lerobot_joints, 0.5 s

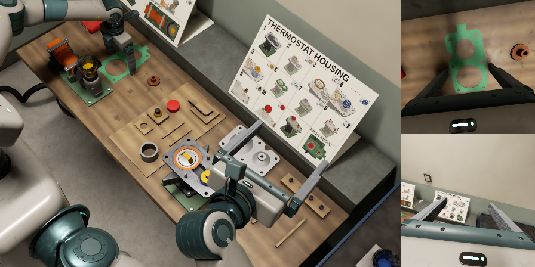R joints 69 78 -2 143 -98 90 50, 460 -382 1483, 95 12 -29, 13 -99 0, 128. L joints 72 51 -95 69 -95 69 19, 660 475 855, 0 0 -100, -2 -100 0, 125. Torso joints 818. Base. Camera 32 -588 2234, 38 38 -84, 71 -70 0
{"right_j1.pos": 68.7, "right_j2.pos": 77.7, "right_j3.pos": -2.2, "right_j4.pos": 142.7, "right_j5.pos": -98.4, "right_j6.pos": 90.3, "right_j7.pos": 49.7, "right_grip.pos": 100, "left_j1.pos": 72.1, "left_j2.pos": 50.7, "left_j3.pos": -94.7, "left_j4.pos": 69.3, "left_j5.pos": -94.7, "left_j6.pos": 68.8, "left_j7.pos": 18.9, "left_grip.pos": 97, "t1.pos": 817.9, "forward.pos": 0.0, "left.pos": 0.0, "turn_left.pos": 0.0}

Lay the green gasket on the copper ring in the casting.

{"right_j1.pos": 68.9, "right_j2.pos": 77.5, "right_j3.pos": -2.4, "right_j4.pos": 142.7, "right_j5.pos": -98.5, "right_j6.pos": 90.4, "right_j7.pos": 49.7, "right_grip.pos": 100, "left_j1.pos": 71.6, "left_j2.pos": 50.4, "left_j3.pos": -94.6, "left_j4.pos": 68.7, "left_j5.pos": -94.6, "left_j6.pos": 68.3, "left_j7.pos": 18.5, "left_grip.pos": 97, "t1.pos": 817.8, "forward.pos": 0.0, "left.pos": -0.2, "turn_left.pos": 0.0}
